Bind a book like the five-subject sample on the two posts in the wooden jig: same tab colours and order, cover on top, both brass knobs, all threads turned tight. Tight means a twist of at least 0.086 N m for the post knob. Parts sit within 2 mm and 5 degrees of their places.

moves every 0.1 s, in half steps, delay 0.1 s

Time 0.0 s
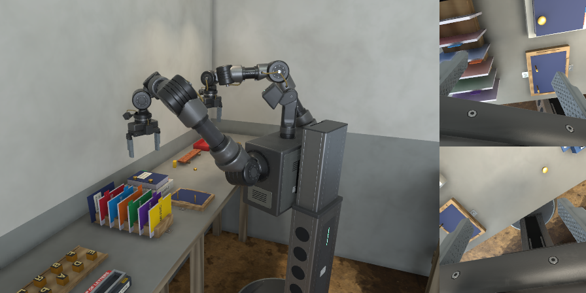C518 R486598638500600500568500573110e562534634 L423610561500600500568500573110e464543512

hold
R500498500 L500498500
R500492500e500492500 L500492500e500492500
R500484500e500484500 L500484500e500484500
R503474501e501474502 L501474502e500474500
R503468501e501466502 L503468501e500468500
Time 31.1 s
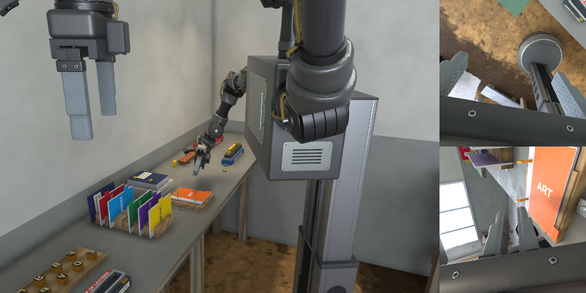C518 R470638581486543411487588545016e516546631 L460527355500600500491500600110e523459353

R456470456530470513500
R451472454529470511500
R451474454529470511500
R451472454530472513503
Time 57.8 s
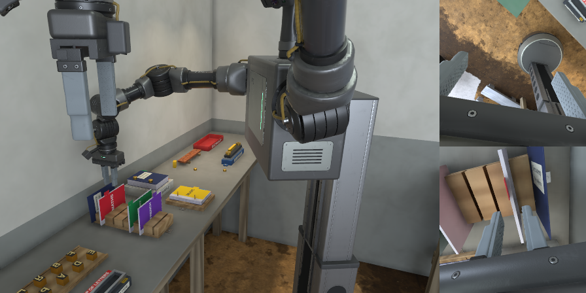C518 R397631532500600500406500534025e442538565 L460526355500600500491500600110e523459353

R500500500
R500502500
R500512500
R501528502
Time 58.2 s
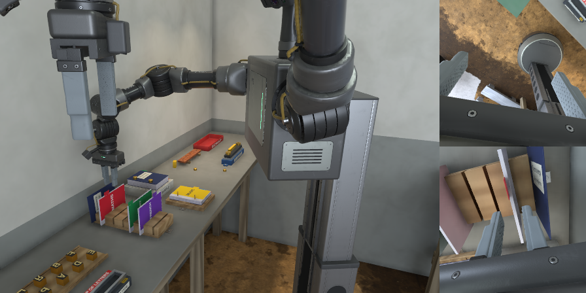C518 R397631532500600500406500535025e442538565 L460526355500600500491500600110e523459353

R501544502
R501550502
R499546498
R499534498
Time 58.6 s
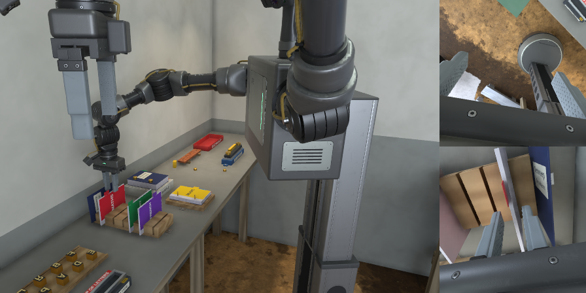C518 R397639532500600500406500535025e442544563 L460526355500600500491500600110e523459353

hold
hold
hold
R501500502500500500475
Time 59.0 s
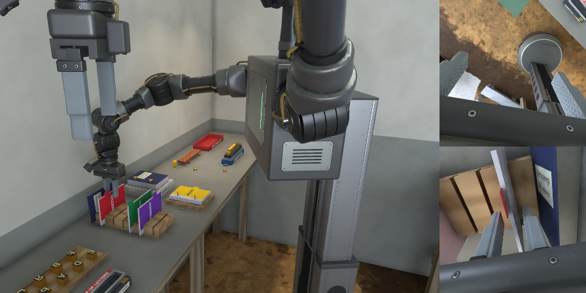C518 R397643532500600500406500535025e442546562 L460526355500600500491500600110e523459353

hold
hold
hold
hold
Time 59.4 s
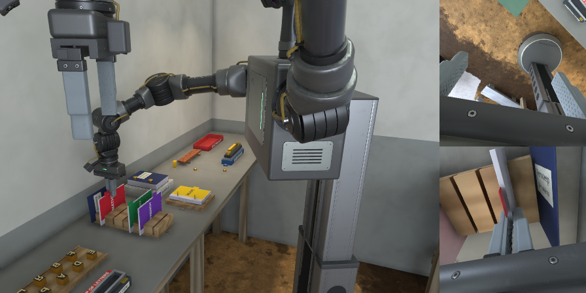C518 R397643532500600500406500535004e442546563 L460526355500600500491500600110e523459353

hold
R500494500
R500480500
R500458500
R500428500
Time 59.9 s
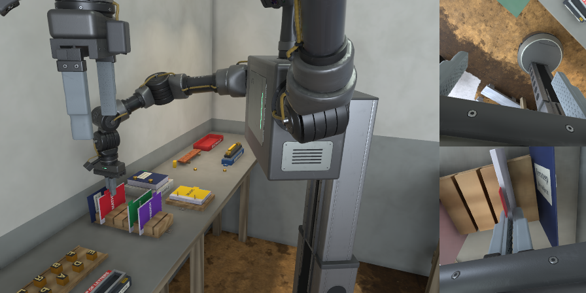C518 R397639532500600500406500535004e442543564 L459526355500600500491500600110e523459353

R502404499e501430517
R499388498e500412513
R503384501500502500500e506402513
R514388507495506498500e515412528
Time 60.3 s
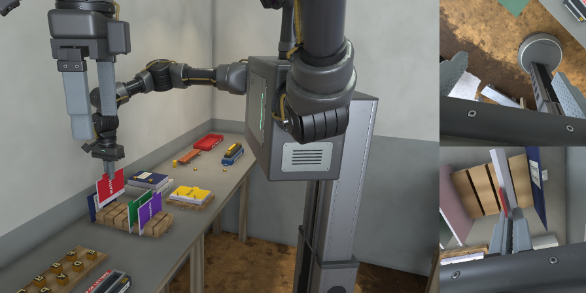C518 R397622532500600500406500535004e442533566 L460526355500600500491500600110e523459353

R529408515489510494500e524434548
R547446525480516489500
R560482534474522488500
R568502539469526486500
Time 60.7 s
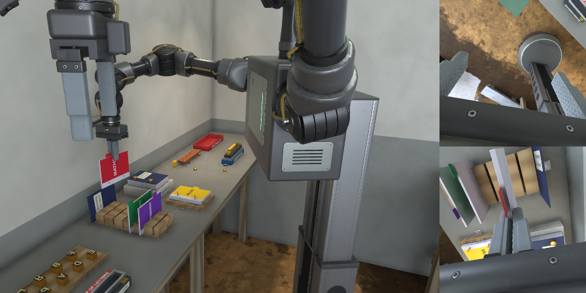C518 R403607535503600491409507542004e446520575 L460527355500600500491500600110e523459353

R568506537469526486500
R567504535469526486500
R566502534469526486500
R568500533469526486500
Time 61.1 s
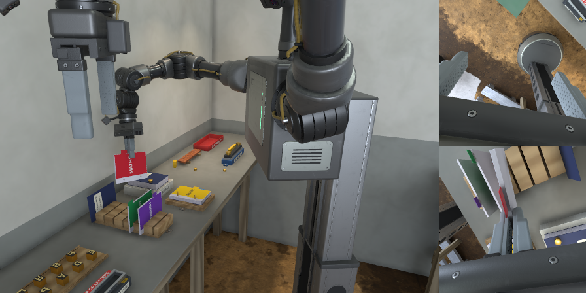C518 R418608543510594467421527555004e460527600 L459526355500600500491500600110e523459353

R567502535470526487500
R565506536470526487500
R561510536470526487500
R560514534469526486500
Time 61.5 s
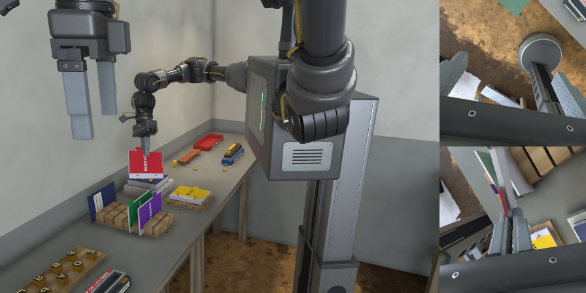C518 R430609550510584447435546561004e477533615 L460526355500600500491500600110e523459353

R559518532470524487500
R559522532470526487500
R557526533470526487500
R553532535470526487500
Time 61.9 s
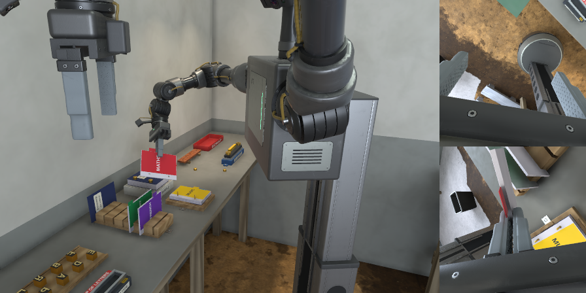C518 R441613556506571430450563560004e494539625 L460526355500600500491500600110e523459353

R553536533470526487500
R551540534469526486500
R550538532469526486500
R550540532470526487500
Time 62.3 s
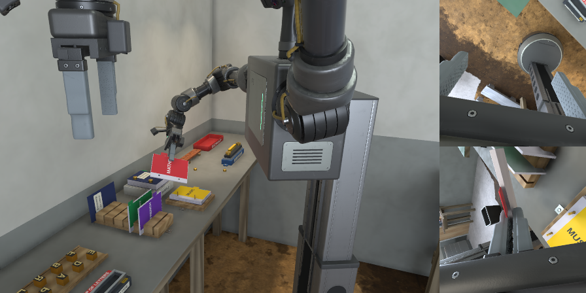C518 R451620563499555416467579552004e506542629 L460526355500600500491500600110e523459353

R550538532470526487500
R548538533470526487500
R549538535472526487500
R547540536472526487500
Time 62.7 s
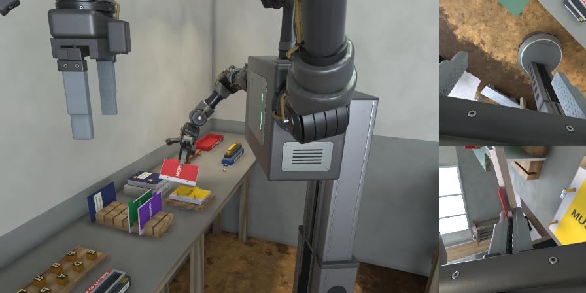C518 R461628570488538408483590540004e512544630 L460526355500600500491500600110e523459353

R546540534471526489500
R539542528471526489500
R533546524473524490500
R520554515476520491500
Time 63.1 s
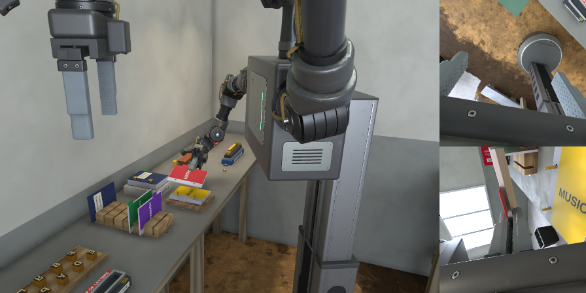C518 R469636576475523406497597524004e514556628 L460526355500600500491500600110e523459353

R510558508479518492500
R503554501482516495500
R500542500488512497500
hold
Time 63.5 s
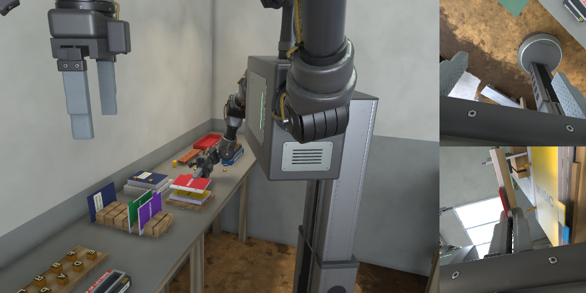C518 R471646577467514406503599513004e518573623 L460526355500600500491500600110e523459353

R496506500
R496500500
R497500499
hold
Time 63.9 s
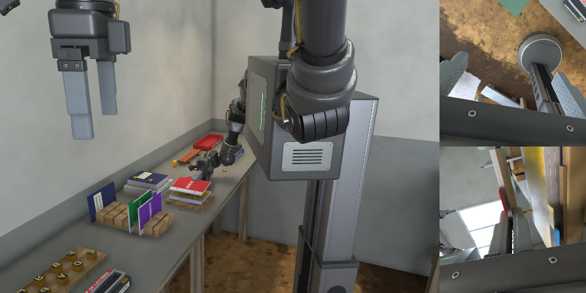C518 R470648577466512407504599512004e520579620 L460526355500600500491500600110e523459353

R500502500
R502508499
R501512497e507508497
R501512497e510508498
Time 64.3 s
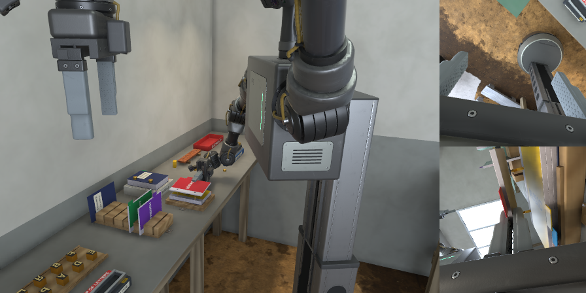C518 R471649577466512407504599512004e521579620 L460526355500600500491500600110e523459353

R500512500
R500512500
R500512500
R500510500502502499500
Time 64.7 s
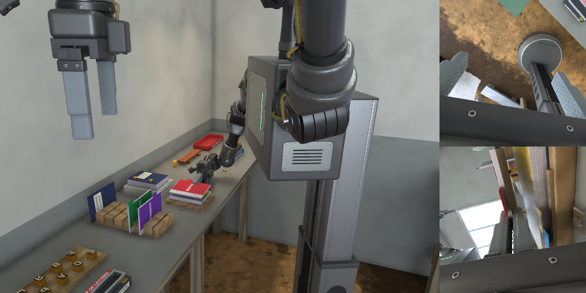C518 R471651577466512407504599512004e522582619 L460526355500600500491500600110e523459353

R499506498504502498500e499488507
R499502498505500497500e495476513
R500500500505500497500e492474512
R500500500505500497500e494476511
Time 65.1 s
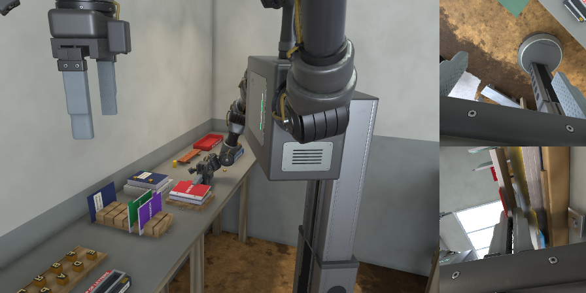C518 R470652577466515407505599515004e521579620 L460526355500600500491500600110e523459353

R500498500505500497500
R500498500505500497500
hold
hold
